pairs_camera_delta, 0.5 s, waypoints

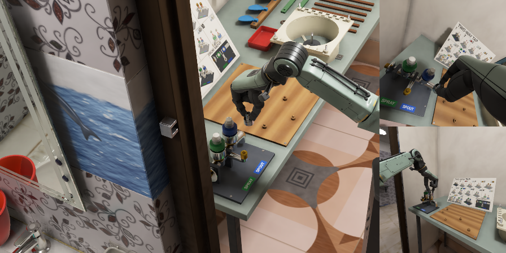R 164 -37 1757, 10 72 69, -75 -40 52, 1, tips 20 42 148, 22 71 150, 8 54 76, -14 51 68. Camera 1347, -10 -72 -68

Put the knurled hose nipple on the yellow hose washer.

position x=-19 y=+64 z=-47 rotation rx=-0.9 ry=-3.1 rz=-3.4 grip=-1 thumb thumb_x=+1 thumb_y=+10 thumb_z=-2 index index_x=+2 index_y=-9 index_z=-3 middle middle_x=+0 middle_y=-1 middle_z=+1 ring ring_x=+0 ring_y=+0 ring_z=+0
